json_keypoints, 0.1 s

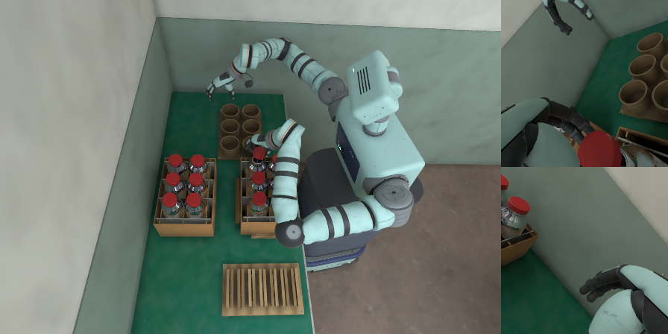R 522 -329 292, 0 0 -100, 99 -14 0, 68, tips 13 -1 105, 20 79 106, 6 79 106. L 424 -88 244, 0 -1 -100, -78 62 0, 40, tips 14 -8 105, 22 -61 105, 6 -60 105. Base. Camera 622 491 1086, -16 -52 -84, -98 20 6
{"right": {"points": [521.8, -328.2, 411.9, 478.6, -322.4, 291.8, 565.2, -334.8, 291.9], "thumb": [13.0, -1.1, 104.7], "index": [20.2, 78.9, 105.6], "middle": [5.8, 79.2, 105.5]}, "left": {"points": [424.2, -87.1, 363.8, 401.0, -69.1, 243.7, 447.9, -106.4, 244.0], "thumb": [14.2, -8.1, 104.7], "index": [21.8, -60.7, 105.2], "middle": [6.0, -60.5, 105.0]}, "base": [0.0, 0.0, 0.000]}

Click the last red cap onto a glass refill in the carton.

{"right": {"points": [522.1, -327.8, 411.8, 479.0, -322.1, 291.8, 565.4, -334.4, 291.9], "thumb": [13.7, -1.0, 104.3], "index": [20.5, 78.9, 105.6], "middle": [5.8, 79.0, 105.5]}, "left": {"points": [426.0, -87.1, 344.8, 408.9, -72.6, 224.8, 444.0, -100.5, 224.8], "thumb": [18.6, -53.3, 88.6], "index": [17.6, -37.5, 97.2], "middle": [4.5, -38.7, 95.9]}}
